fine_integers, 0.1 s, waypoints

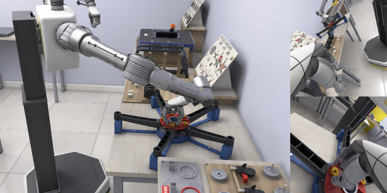R 480 -497 882, 0 0 -100, -78 63 0, 30, tips 15 28 134, 26 73 135, 7 74 135, -11 43 67. L 365 578 1093, 0 0 -100, -17 99 0, 4, tips 17 -36 122, 19 -66 124, 7 -47 80, -11 -43 71. Base. Camera -117 -1516 1620, 36 81 -46, 92 -38 4
47967,-49740,88198,13524,-28355,-5,2971,1477,2754,13414,2647,7333,13522,655,7356,13476,-1072,4337,6660,36543,57849,109256,2684,-31296,0,394,1729,-3614,12230,1855,-6566,12367,718,-4690,8004,-1080,-4310,7132,0,0,0

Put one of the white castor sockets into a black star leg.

48364,-48005,90922,13517,-28361,-13,3668,1426,2417,13356,2626,7745,13542,678,7701,13503,-1072,4334,7030,36522,57916,109230,2739,-31253,-27,338,1708,-3601,12231,1830,-6532,12363,714,-4700,8025,-1083,-4332,7103,6,6,10
